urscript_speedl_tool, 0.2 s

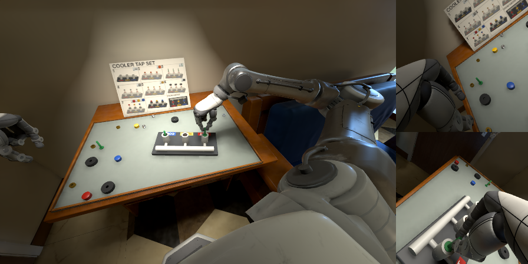R 28 385 416, 0 100 -1, -97 0 -24, 0, tips 17 39 134, 18 58 136, 7 49 68, -11 47 60. L -439 281 215, 0 100 0, 24 0 -97, 17, tips 15 -27 134, 17 -75 136, 7 -47 80, -11 -44 71. Base. Camera 507, 0 70 71, 100 0 0

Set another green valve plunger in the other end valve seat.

speedl(in_tool([0.001, -0.007, 0.065, 0.00, 0.00, 0.00]), a=5) # right
rq_move(255) # right
set_thumb([0.001, -0.010, 0.004]) # right
set_index([-0.005, 0.019, 0.006]) # right
set_middle([0.000, 0.000, 0.000]) # right
set_ring([0.000, 0.000, 0.000]) # right
speedl(in_tool([0.000, 0.000, 0.000, 0.00, 0.00, 0.00]), a=5) # left
rq_move(213) # left
set_thumb([0.000, 0.000, 0.000]) # left
set_index([0.000, 0.000, 0.000]) # left
set_middle([0.000, 0.000, 0.000]) # left
set_ring([0.000, 0.000, 0.000]) # left
set_base([0.000, 0.000, 0.00])
